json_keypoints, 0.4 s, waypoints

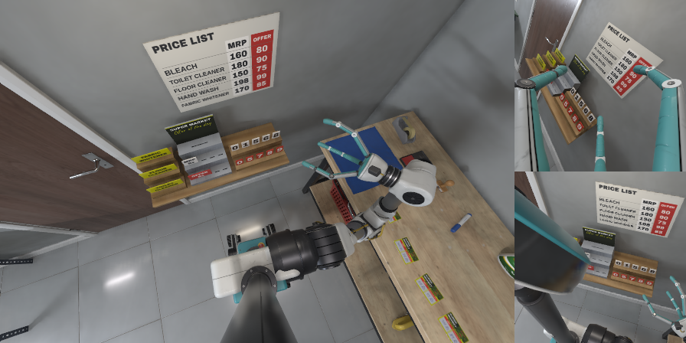R 324 -286 399, 74 67 -12, 68 -73 10, 144, tips 0 -78 200, 68 39 200, -68 39 200. Base. Camera 59 -25 955, 37 -8 -93, -24 -97 -1
{"arm": {"points": [236.1, -366.5, 413.2, 268.8, -226.6, 390.4, 380.0, -346.3, 407.4], "thumb": [0.0, -78.2, 199.8], "index": [68.3, 39.5, 199.9], "middle": [-67.9, 39.5, 199.9]}, "base": [0.0, 0.0, 0.000]}

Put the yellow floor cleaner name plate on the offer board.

{"arm": {"points": [271.9, -259.8, 395.5, 300.9, -131.8, 359.0, 398.8, -213.7, 377.8], "thumb": [0.0, -59.4, 199.8], "index": [52.1, 30.0, 199.8], "middle": [-51.8, 29.8, 199.8]}, "base": [0.0, -0.1, 0.000]}
